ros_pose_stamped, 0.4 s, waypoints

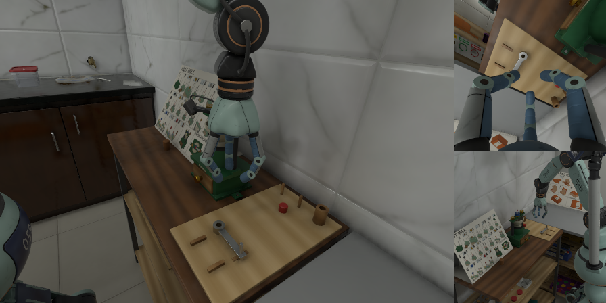R 427 -170 152, 0 1 -100, 100 3 0, 40, tips 0 -28 147, 24 14 146, -25 14 147. Base. Camera 196 -485 394, 51 73 -45, 83 -55 4
pose: {position: {x: 0.4267, y: -0.1695, z: 0.1523}, orientation: {x: -0.696, y: -0.718, z: -0.003, w: 0.002}}
gripper: {position: 0.0403}
thumb: {thumb_x: 0.0000, thumb_y: -0.0281, thumb_z: 0.1469}
index: {index_x: 0.0239, index_y: 0.0141, index_z: 0.1465}
middle: {middle_x: -0.0247, middle_y: 0.0142, middle_z: 0.1469}
base: {forward: 0.0000, left: 0.0000, turn_left: 0.000}

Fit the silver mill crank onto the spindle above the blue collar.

pose: {position: {x: 0.4081, y: -0.2107, z: 0.0585}, orientation: {x: -0.707, y: -0.707, z: -0.002, w: -0.001}}
gripper: {position: 0.0402}
thumb: {thumb_x: 0.0000, thumb_y: -0.0281, thumb_z: 0.1470}
index: {index_x: 0.0238, index_y: 0.0141, index_z: 0.1465}
middle: {middle_x: -0.0246, middle_y: 0.0142, middle_z: 0.1469}
